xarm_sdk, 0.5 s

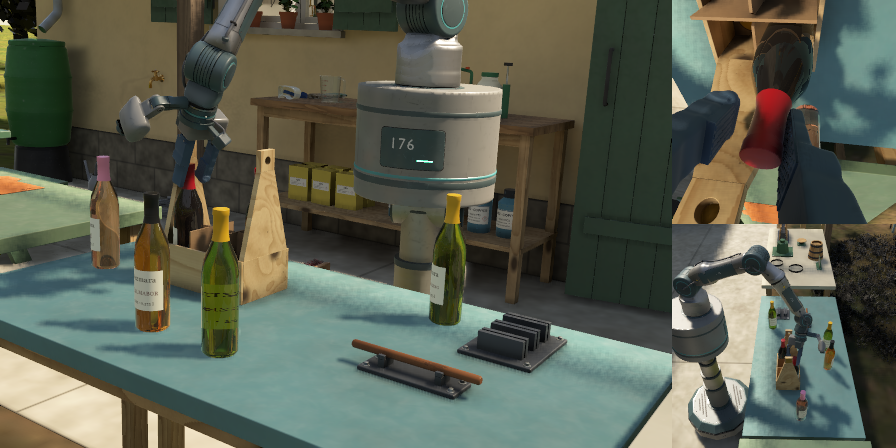R 501 -391 217, -23 -37 -90, 84 -54 1, 36. Base. Camera 1917 372 514, -93 -29 -23, -30 95 4
arm.set_servo_cartesian([501.0, -391.5, 216.9, 179.7, 25.8, 57.1])
arm.set_gripper_position(339)
base.move(0.0, 0.0, 0.0)

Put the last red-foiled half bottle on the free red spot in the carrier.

arm.set_servo_cartesian([502.2, -392.5, 235.7, 179.7, 25.9, 57.1])
arm.set_gripper_position(490)
base.move(0.0, 0.2, 0.0)
